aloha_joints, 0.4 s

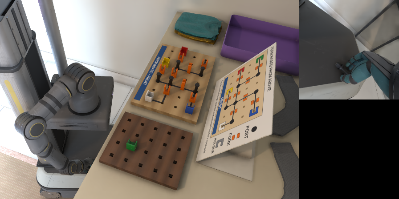R joints 127 94 15 100 -24 27 -148, 56 -135 267, 0 0 -100, 64 77 0, 28, tips 12 19 105, 18 60 105, 3 60 105. Torso joints 278. Base. Camera 304 -762 1573, 4 65 -76, 100 0 6
[2.215, 1.633, 0.255, 1.743, -0.422, 0.467, -2.578, 0.35, 0.012, 0.019, 0.105, 0.018, 0.060, 0.105, 0.003, 0.060, 0.105, 0.278, 0.000, 0.000, 0.000]

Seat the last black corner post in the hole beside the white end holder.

[2.214, 1.644, 0.254, 1.730, -0.423, 0.468, -2.580, 0.35, 0.012, 0.019, 0.105, 0.018, 0.060, 0.105, 0.003, 0.060, 0.105, 0.278, 0.000, 0.000, 0.000]
